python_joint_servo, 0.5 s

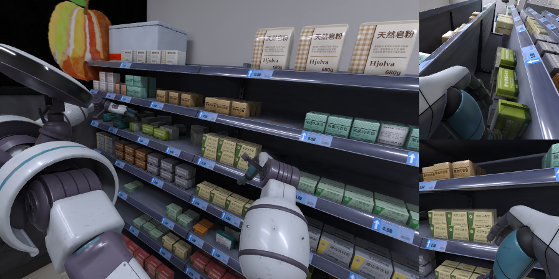R joints 23 65 33 122 95 -54 25, 615 -403 1179, 31 65 -70, 91 0 40, 74, tips 22 11 153, 30 105 155, 6 106 154. L joints 73 73 -20 85 -55 56 87, 792 554 1198, 78 -12 -61, -15 91 -38, 50, tips 22 -23 153, 30 -93 155, 6 -94 155. Torso joints 421. Base. Camera -99 -693 1501, 80 54 -26, 58 -81 10
right.servo_j([0.394, 1.129, 0.571, 2.123, 1.658, -0.942, 0.434])
right.gripper.move(0.074)
right.move_thumb(0.022, 0.011, 0.153)
right.move_index(0.030, 0.105, 0.155)
right.move_middle(0.006, 0.106, 0.154)
left.servo_j([1.275, 1.279, -0.356, 1.480, -0.959, 0.978, 1.514])
left.gripper.move(0.050)
left.move_thumb(0.022, -0.023, 0.153)
left.move_index(0.030, -0.093, 0.155)
left.move_middle(0.006, -0.094, 0.155)
torso.move(0.421)
base.move(0.000, 0.000, 0.000)

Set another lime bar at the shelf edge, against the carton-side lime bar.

right.gripper.move(0.075)
right.move_index(0.030, 0.105, 0.154)
left.servo_j([1.316, 1.257, -0.389, 1.456, -0.995, 1.001, 1.550])
left.gripper.move(0.061)
left.move_thumb(0.022, -0.017, 0.153)
left.move_index(0.030, -0.099, 0.154)
left.move_middle(0.006, -0.099, 0.155)
